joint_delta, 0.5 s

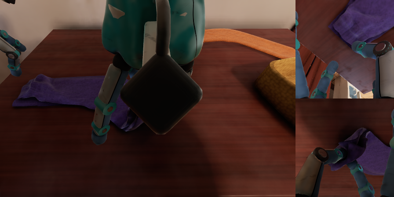R joints 72 18 -73 118 73 -98 66, 270 -5 847, 0 0 -100, 71 70 0, 1, tips 0 -6 122, 81 0 119, 0 9 121, -81 0 119. L joints 39 62 -44 127 70 -96 160, 354 280 823, 1 0 -100, 11 -99 1, 33, tips 0 23 123, 81 0 119, 0 -24 123, -81 0 119. Torso joints 403. Base. Head 0 51. Camera 153 0 989, 63 0 -78, 0 -100 0

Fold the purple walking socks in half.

R563399503254515542251499t500510493i500500500m500487493r500500500 L500500500500500500500501i500500500m500500500r500500500 B500500500
